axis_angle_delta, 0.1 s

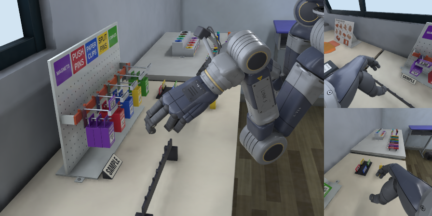R 451 -215 935, 61 0 -79, -2 -100 -1, 59, tips 15 10 125, 23 84 125, 6 84 125, -9 40 66, -21 39 59. L 452 370 1033, 45 -35 -82, -62 -79 0, 59, tips 15 -10 124, 24 -84 125, 6 -84 126, -10 -40 66, -22 -39 59. Base. Camera 283 1089 1388, 22 -89 -40, -97 -22 -3

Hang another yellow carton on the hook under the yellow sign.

right position: -5.0 -1.9 0.1; rotation: -0.80 0.33 -0.50 0.6; gripper: 5.9; thumb: 0.0 -0.1 0.0; index: 0.0 0.0 0.0; middle: 0.0 0.0 0.0; little: 0.0 0.0 0.0
left position: 0.0 0.0 0.0; rotation: 0.97 -0.07 0.25 0.1; gripper: 5.9; thumb: 0.0 0.0 0.0; index: 0.0 0.1 0.0; middle: 0.0 0.0 0.0; ring: 0.0 0.0 0.0; little: 0.0 0.0 0.0
base: 0.0 0.0 0.0
